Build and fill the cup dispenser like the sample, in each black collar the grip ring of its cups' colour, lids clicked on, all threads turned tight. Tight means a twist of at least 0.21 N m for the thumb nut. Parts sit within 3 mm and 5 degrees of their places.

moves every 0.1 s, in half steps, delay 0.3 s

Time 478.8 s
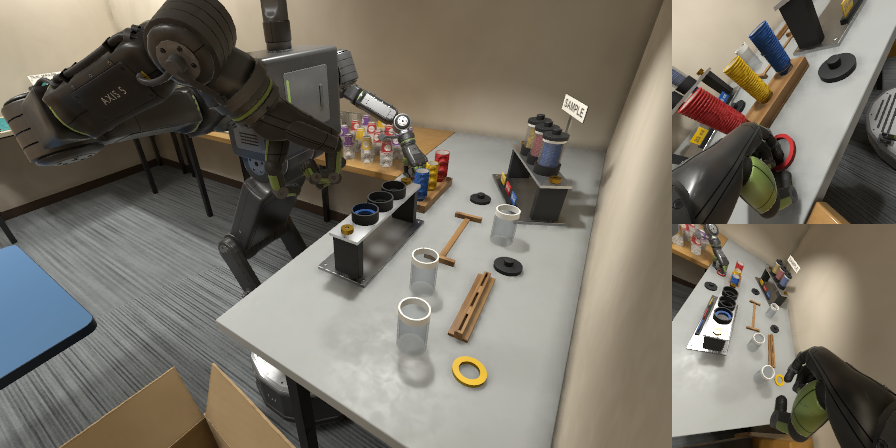C531 R488550356500600501589500546011t518529606i518565608m506543574r490540566l479539560e403526368 L565642557500600500460500592008t518470606i518436607m506457574r490460566l479461560e499557605

L498504501i500504501
Li500504500
Li501504500
Lt500499501i501504501
Lt500503500i500504501
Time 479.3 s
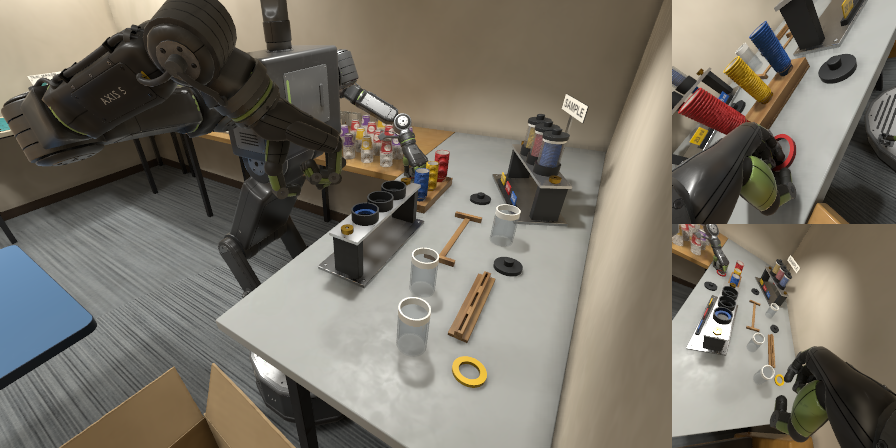C531 R488550356500600501589500546011t518529606i518565608m506543574r490540566l479539560e403526368 L566642556500600499460500592002t518466606i518440607m506457574r490460566l479461560e499557605

Li500504501
Li500504501
Li501504501
Lt500499500i500500501
Lt500496499i500501499m500500498r500500498l500500498
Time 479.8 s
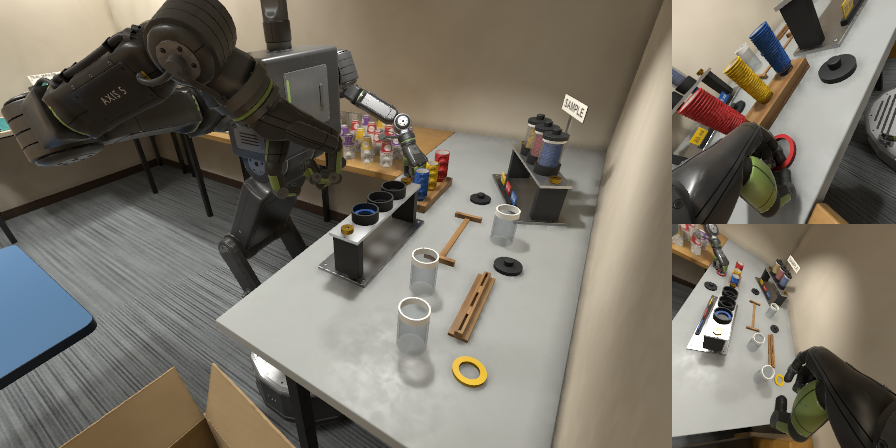C531 R488550356500600501589500546011t518529606i518565608m506543574r490540566l479539560e403526368 L565642556500600499460500592001t518467606i519446607m506457574r490460566l479461560e499557605

Lt500494498i500502498m500500497r500500497
Lm500500497l501500497
L500502503m500500497r500500497l501499497
Lt500497499m500500497r500500497
Lm500500497r500500497l500500498
